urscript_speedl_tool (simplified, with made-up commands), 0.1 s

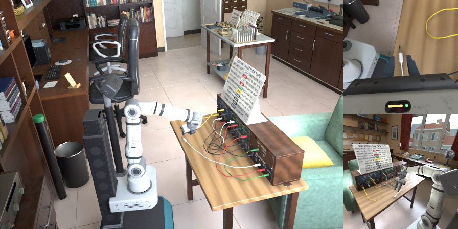R 24 1037 1699, -28 77 58, 90 -1 44, 29. Camera 1862, -3 47 88, 100 7 0

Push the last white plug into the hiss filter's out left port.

speedl(in_tool([0.006, -0.001, 0.013, 0.02, -0.01, -0.03]), a=5)
rq_move(188)
